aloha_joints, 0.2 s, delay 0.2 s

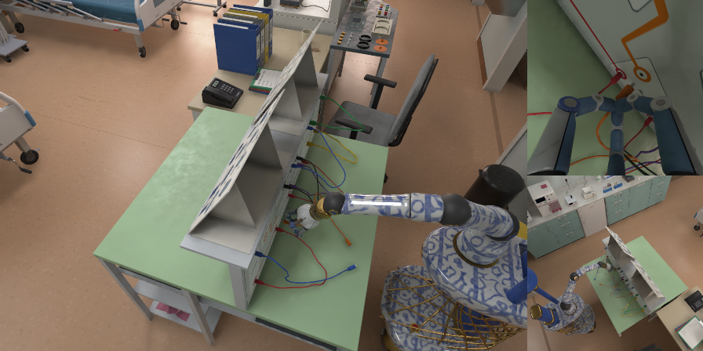R joints -42 51 -39 68 24 40 71, 732 197 129, 53 -5 -85, 37 -88 28, 0, tips 0 -7 134, 6 3 131, -6 7 135. Torso joints 468. Base. Camera 578 868 1185, 25 -61 -75, -93 -37 0
[-0.725, 0.894, -0.676, 1.179, 0.411, 0.695, 1.245, 0.00, 0.000, -0.007, 0.134, 0.006, 0.003, 0.131, -0.006, 0.007, 0.135, 0.468, 0.000, 0.000, 0.000]

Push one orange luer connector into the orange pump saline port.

[-0.709, 0.919, -0.669, 1.140, 0.417, 0.700, 1.249, 0.04, 0.000, 0.007, 0.122, -0.008, -0.005, 0.119, 0.013, -0.007, 0.116, 0.468, 0.000, 0.000, 0.000]
